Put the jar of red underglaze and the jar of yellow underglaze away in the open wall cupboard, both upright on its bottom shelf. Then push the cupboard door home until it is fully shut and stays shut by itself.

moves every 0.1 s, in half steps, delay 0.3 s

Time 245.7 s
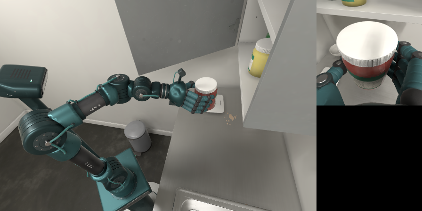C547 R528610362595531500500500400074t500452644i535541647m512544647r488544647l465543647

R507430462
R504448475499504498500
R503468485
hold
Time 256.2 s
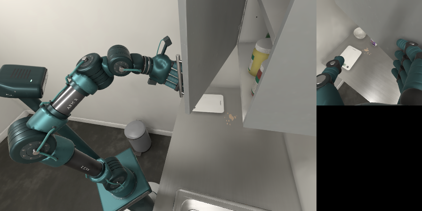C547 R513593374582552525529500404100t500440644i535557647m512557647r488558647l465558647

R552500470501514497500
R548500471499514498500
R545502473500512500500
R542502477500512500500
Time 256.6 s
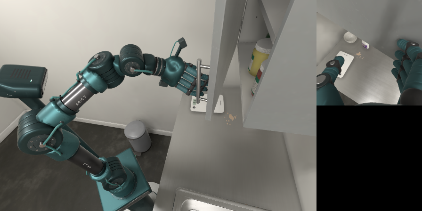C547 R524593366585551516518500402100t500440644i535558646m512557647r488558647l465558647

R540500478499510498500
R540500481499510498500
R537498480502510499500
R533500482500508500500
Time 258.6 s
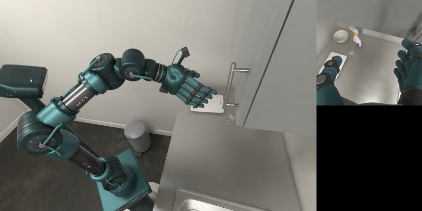C547 R517598359583555509511500401113t500434644i535566647m512565647r488565647l465565647

Rr500505500l500506500
Rt500496500l500503500
Rr500501500
hold
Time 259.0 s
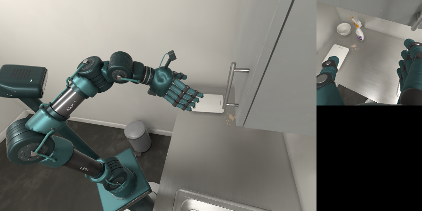C547 R510599360581557511513500401126t500426644i535573647m512573647r488572647l465572647

hold
hold
hold
hold
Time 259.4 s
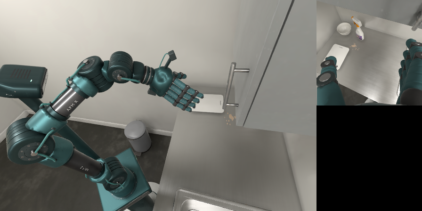C547 R510599360581557511513500401126t500423644i535574647m512574647r488574647l465574647

hold
hold
hold
hold
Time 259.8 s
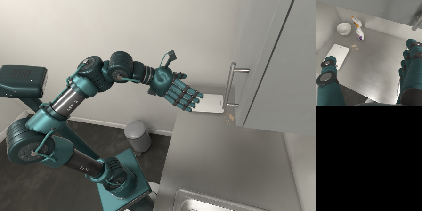C547 R510599360581557511513500401126t500423644i535574647m512574647r488574647l465574647

done
